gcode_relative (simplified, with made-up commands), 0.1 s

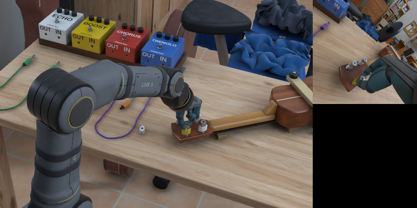R 483 6 78, -1 0 -100, 99 -12 -1, 2, tips 14 30 104, 13 52 105, 6 38 53. Base. Camera -300 -484 878, 62 47 -63, 63 -77 5

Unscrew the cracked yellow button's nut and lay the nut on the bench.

G91 G1 X-0.1 Y0.1 Z0.4 A0.0 B0.0 C7.7 S0.0
